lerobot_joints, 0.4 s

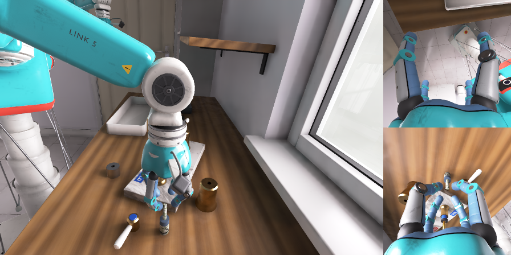R joints 83 121 -116 79 116 -65 -147, 200 -757 104, 0 -1 -100, -35 94 -1, 28, tips 0 -20 123, 21 0 123, 0 21 123, -20 0 123. L joints 108 42 -70 95 -68 98 -11, 412 74 299, 0 0 -100, 0 -100 0, 126, tips 0 73 123, 73 0 123, 0 -73 123, -73 0 123. Torso joints 404. Base. Camera 46 -966 379, 63 64 -44, 74 -67 9
{"right_j1.pos": 83.0, "right_j2.pos": 121.4, "right_j3.pos": -116.1, "right_j4.pos": 78.9, "right_j5.pos": 116.2, "right_j6.pos": -65.4, "right_j7.pos": -146.7, "right_grip.pos": 22, "right_thumb_x.pos": 0.0, "right_thumb_y.pos": -20.4, "right_thumb_z.pos": 123.4, "right_index_x.pos": 20.9, "right_index_y.pos": 0.0, "right_index_z.pos": 123.4, "right_middle_x.pos": 0.0, "right_middle_y.pos": 20.8, "right_middle_z.pos": 123.2, "right_ring_x.pos": -20.3, "right_ring_y.pos": 0.0, "right_ring_z.pos": 123.3, "left_j1.pos": 108.2, "left_j2.pos": 42.2, "left_j3.pos": -69.9, "left_j4.pos": 95.4, "left_j5.pos": -67.7, "left_j6.pos": 97.7, "left_j7.pos": -11.4, "left_grip.pos": 100, "left_thumb_x.pos": 0.0, "left_thumb_y.pos": 72.7, "left_thumb_z.pos": 123.1, "left_index_x.pos": 72.8, "left_index_y.pos": 0.0, "left_index_z.pos": 123.1, "left_middle_x.pos": 0.0, "left_middle_y.pos": -72.8, "left_middle_z.pos": 123.1, "left_ring_x.pos": -72.8, "left_ring_y.pos": 0.0, "left_ring_z.pos": 123.1, "t1.pos": 403.8, "forward.pos": 0.0, "left.pos": 0.0, "turn_left.pos": 0.0}

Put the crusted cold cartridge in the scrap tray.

{"right_j1.pos": 82.0, "right_j2.pos": 119.6, "right_j3.pos": -119.1, "right_j4.pos": 78.6, "right_j5.pos": 118.2, "right_j6.pos": -61.5, "right_j7.pos": -147.4, "right_grip.pos": 22, "right_thumb_x.pos": 0.0, "right_thumb_y.pos": -20.4, "right_thumb_z.pos": 123.5, "right_index_x.pos": 20.8, "right_index_y.pos": 0.0, "right_index_z.pos": 123.4, "right_middle_x.pos": 0.0, "right_middle_y.pos": 21.2, "right_middle_z.pos": 123.3, "right_ring_x.pos": -20.7, "right_ring_y.pos": 0.0, "right_ring_z.pos": 123.5, "left_j1.pos": 108.2, "left_j2.pos": 42.2, "left_j3.pos": -69.9, "left_j4.pos": 95.3, "left_j5.pos": -67.7, "left_j6.pos": 97.7, "left_j7.pos": -11.4, "left_grip.pos": 100, "left_thumb_x.pos": 0.0, "left_thumb_y.pos": 72.7, "left_thumb_z.pos": 123.1, "left_index_x.pos": 72.8, "left_index_y.pos": 0.0, "left_index_z.pos": 123.1, "left_middle_x.pos": 0.0, "left_middle_y.pos": -72.8, "left_middle_z.pos": 123.1, "left_ring_x.pos": -72.8, "left_ring_y.pos": 0.0, "left_ring_z.pos": 123.1, "t1.pos": 403.8, "forward.pos": -0.1, "left.pos": 0.0, "turn_left.pos": 0.0}
